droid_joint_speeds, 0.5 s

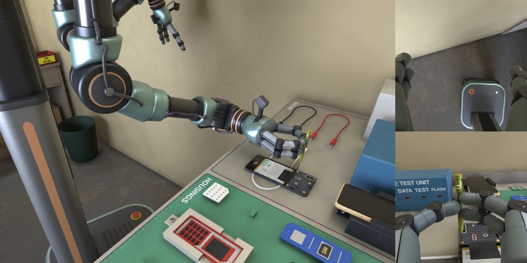R joints -13 0 82 85 74 21, 382 -463 80, 29 -96 -1, -96 -29 2, 0, tips 0 -10 130, 12 6 131, -12 7 131. L joints -4 2 129 1 -103 91, 440 243 161, 37 0 -93, 0 -100 0, 126, tips 0 75 145, 12 -74 147, -12 -74 147. Torso joints 794. Base. Camera -73 -733 398, 47 72 -51, 84 -54 0

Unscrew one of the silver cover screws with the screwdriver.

[-0.01, 0.00, 0.03, 0.01, 0.00, -0.02, 1.00, 0.000, 0.000, 0.000, 0.000, 0.000, 0.000, 0.000, 0.000, 0.000, 0.00, 0.00, 0.00, 0.00, 0.00, 0.00, 0.00, 0.000, 0.000, 0.000, 0.000, 0.000, 0.000, 0.000, 0.000, 0.000, 0.000, 0.000, 0.000, 0.000]
